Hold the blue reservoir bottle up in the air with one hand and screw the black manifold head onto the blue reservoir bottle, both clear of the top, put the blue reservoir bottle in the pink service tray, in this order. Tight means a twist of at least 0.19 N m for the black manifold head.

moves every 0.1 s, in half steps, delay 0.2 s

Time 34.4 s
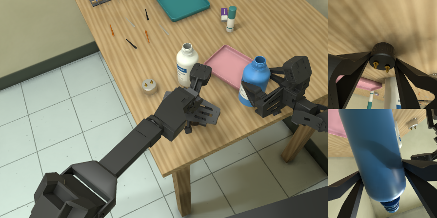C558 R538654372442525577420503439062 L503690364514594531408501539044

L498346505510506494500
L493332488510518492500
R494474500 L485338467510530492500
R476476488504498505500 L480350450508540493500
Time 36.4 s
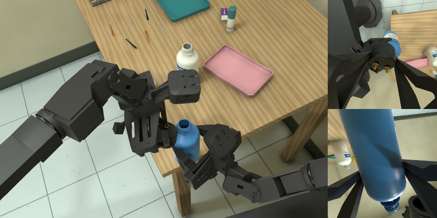C558 R492654329430525567432503427062 L488631319535593498493505600044

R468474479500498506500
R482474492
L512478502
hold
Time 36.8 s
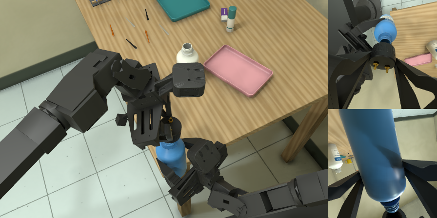C558 R485654323429525565433502426062 L490629321536593497497504600044

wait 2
L503476501504500488500
L494476502503500481500
L487482505504498477500
L481484507502496478500
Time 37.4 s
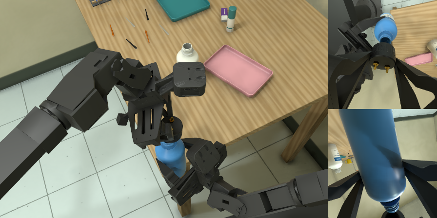C558 R485654323429525565433502426062 L491629321538593497497505600044

L486492508501496482500
L495500504500498489500
L501496502
L501490502
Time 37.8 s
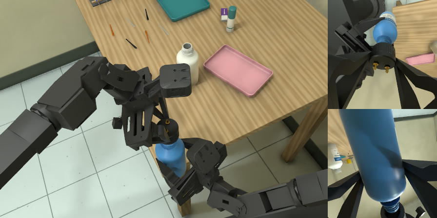C558 R485654323429525565433502426062 L489632322545589495497507600044

hold
hold
hold
hold
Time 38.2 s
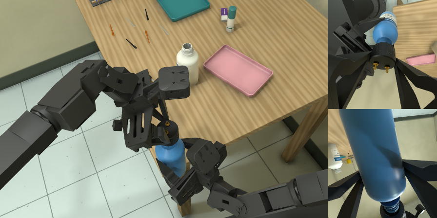C558 R485654323429525565433502426062 L489633321546589495497508600044

hold
L502474499505500496500
L503470497507500495500
L505482496
L505496496503502497500
L505502496
L506502498503502497500
L506504500
L506502500
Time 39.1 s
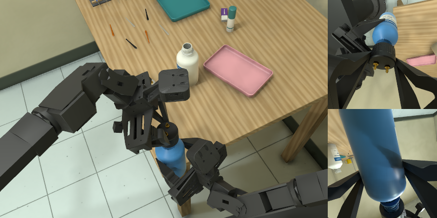C558 R485654323429525565433502426062 L489635321546589495497508600044

hold
hold
L504492500
hold
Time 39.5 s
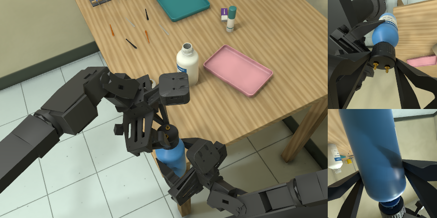C558 R485654323429525565433502426062 L489637321546589495497508600044

L504490499503504497500
L504490499503516497500
L504490499502530495500
L504490500502540495500
L504488500502542495500
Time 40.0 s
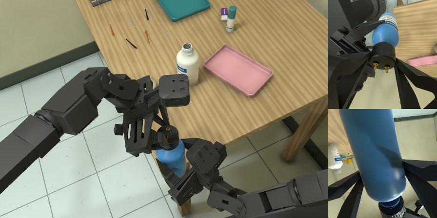C558 R485655322429526565433503426062 L489637321546588493501507600044

L504488500502536495500
L503488501502528495500
L503488503500520496500
L503488503501518497500
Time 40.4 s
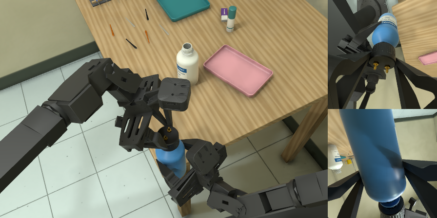C558 R485655322429526565433503426062 L489637320545588483523507597044

L503488503501516497500
L503488501503518497500
L503488501502526495500
L503488501502536495500
